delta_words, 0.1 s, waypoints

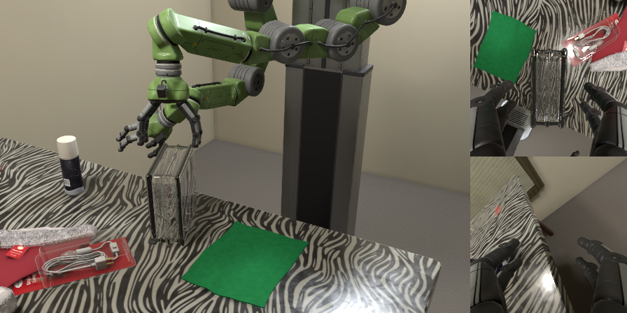R -310 649 1447, -68 68 27, 69 46 55, 91, tips 18 -54 147, 18 54 146, -18 54 146, -18 -54 146. L -158 482 1114, -2 98 -21, -100 0 9, 112, tips 18 64 147, 18 -64 147, -18 -64 147, -18 63 147. Camera 1471, 0 43 90, 100 1 0

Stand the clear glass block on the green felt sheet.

R near 1 tipaway 0 close 1t500499499i500500500m500500500r500500500 L down 28 away 1 tipaway 0 close 11t500493500i500505500m500505500r500496500
